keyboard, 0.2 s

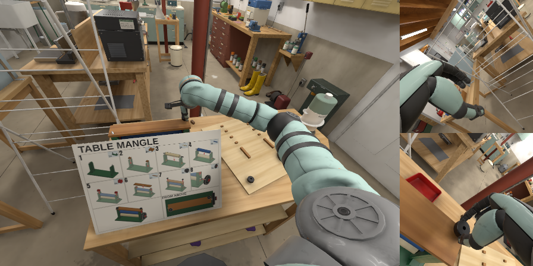R -36 413 522, -1 100 0, -19 0 98, 10, tips 3 23 103, 15 54 105, 6 37 53. L -562 239 76, -20 92 33, 47 39 -79, 46, tips 12 -10 105, 17 -69 106, 3 -69 105. Base. Head -31 37. Camera 600, 5 69 72, 100 -8 0

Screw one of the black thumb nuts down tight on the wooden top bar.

R> x10 thumb 2 1 -1
